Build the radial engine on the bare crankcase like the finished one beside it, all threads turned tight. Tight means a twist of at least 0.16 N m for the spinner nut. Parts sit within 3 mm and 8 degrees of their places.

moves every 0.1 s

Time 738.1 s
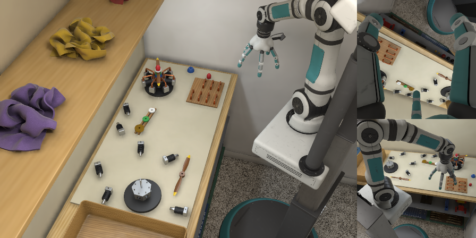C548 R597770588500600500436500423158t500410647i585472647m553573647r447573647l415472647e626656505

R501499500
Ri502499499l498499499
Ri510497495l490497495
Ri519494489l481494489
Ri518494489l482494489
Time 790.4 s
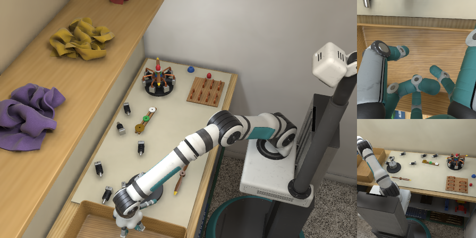C548 R455826416491598519528521406053t500465647i617462625m520528647r480528647l520507593e544733455

R486498532493547510500
R486499532493547509500
R485499532493547509500
R485498533493548508500
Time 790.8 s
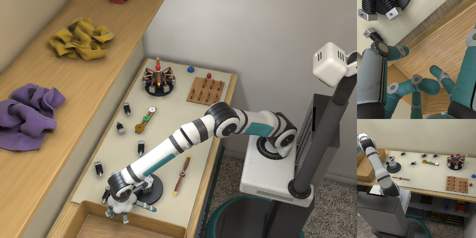C548 R448826429490598515457510410053t500465647i617462625m520528647r480528647l520507593e542731462

R485498532493548507500
R485499532493547507500
R485499532493547507500
R485498532493548507500
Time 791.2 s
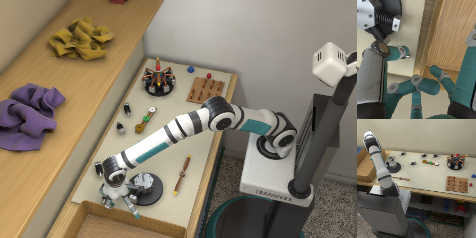C548 R441826443490599512408495460053t500465647i617462625m520528647r480528647l520507593e539731469

R485498532492548506500
R486499532492547506500
R486499533492547505500
R485498532492548505500
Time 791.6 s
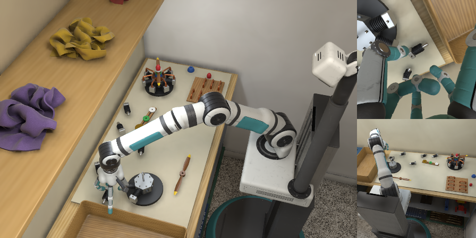C548 R435826455489599508403487523053t500465647i617462625m520528647r480528647l520507593e535732476

R485498532492548504500
R485499532492547504500
R485499532492548504500
R485499532492548503500
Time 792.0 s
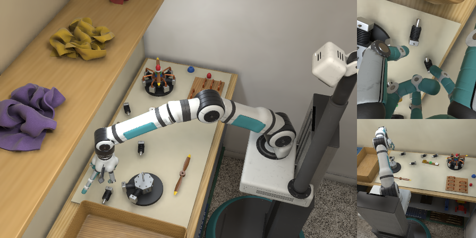C548 R426825470487599504452490587053t500465647i617462625m520528647r480528647l520507593e532736483

R486499532491547502500
R486499532491547502500
R485501533491548502500
R485506532491548501500
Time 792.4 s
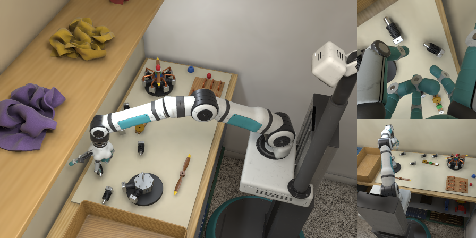C548 R419826484487599500521503598053t500465647i617462625m520528647r480528647l520507593e527742490

R485519532491548501500
R485532532491547500500
R486540530492544500500
R486541529493540500500i505500495
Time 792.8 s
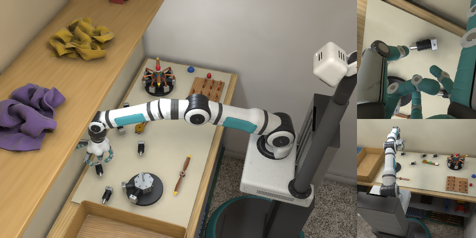C548 R413836495486599497574513566053t500465647i608464633m520528647r480528647l520507593e522756496

R488534523494530499500i506500495
R493523516495518499500i505498495
R497510508497508500500i504495495
Ri503492495
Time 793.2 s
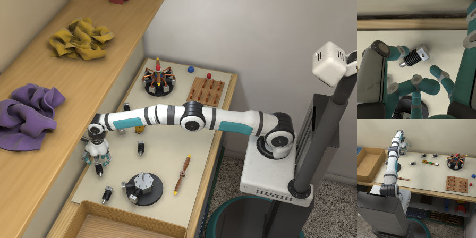C548 R409849503484599496594516531053t500465647i604470637m520528647r480528647l520507593e519768499

Ri502489495
Ri504488494
R501500501i507488492
R502508500499497498500i507488492
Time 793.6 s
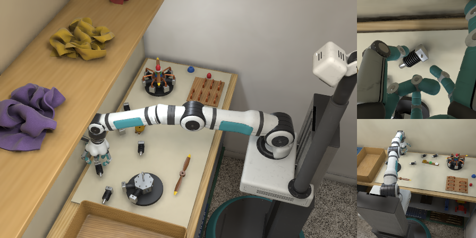C548 R409849503484599496594516529053t500465647i601467637m520528647r480528647l520507593e519768500

R502516500
R501520500i507490493
R500518500i507492493
R501515500i507493493
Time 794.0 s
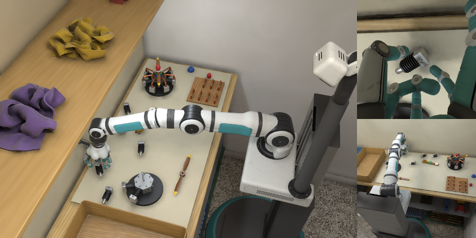C548 R409856503485599496594515529053t500465647i602465636m520528647r480528647l520507593e518774499

R501511500i508494493
R501507500i508495494
R501504500
Ri507494494
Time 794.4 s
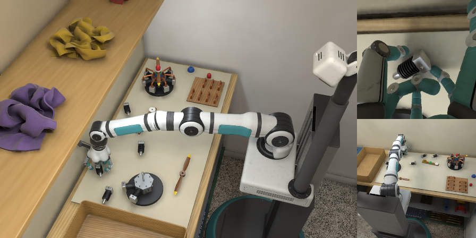C548 R409860503485599496594516529053t500465647i604467636m520528647r480528647l520507593e518776499

Ri509493492
Ri509491492
Ri508490491
Rt500510500i508493492m495493500r505493500
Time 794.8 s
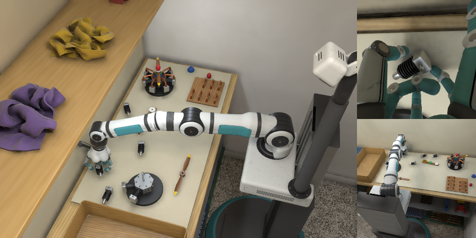C548 R409861503485599496594515530053t500465647i605467636m520528647r480528647l520507593e518777499

Rt500512500i508495492m496494501r505494501
Ri509496492m495494501r505493500
Ri510495491m496494500r504494499
Rt500503500
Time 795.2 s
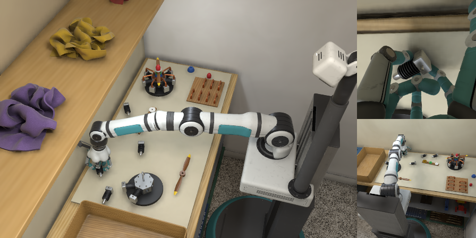C548 R409861503485599495594516530036t500476647i605468635m516522648r485522647l520507593e518776500

Rt500504499m496494498r504493498
Rt500506499i509493492m495492497r506491498
Rt500507498i508492492m494490496r506490497
Rt500508497i508491491m494489495r506489496
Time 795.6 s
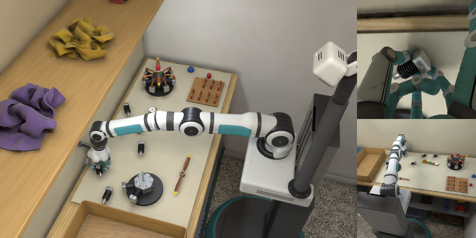C548 R409861503485599495594515530031t500476648i605468635m513519647r487519648l520507593e518777500

Rt500510495i509490490m494488494r505489494
Rt500512494i508489491r503491495
hold
hold
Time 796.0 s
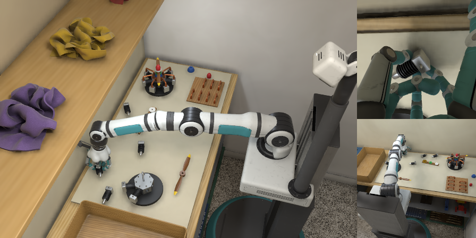C548 R409861503486599495594515530029t500475648i605467635m512518647r488518647l520507593e518777500

R501491501t500504498i510497492m502500500r498501499
R503483500499495499500t500506497i511498491m503500500r497501499
R510478498499492500500t500508496m504500499r497500499
R518476496500490500500t500510495i509496491m503497498r497498499
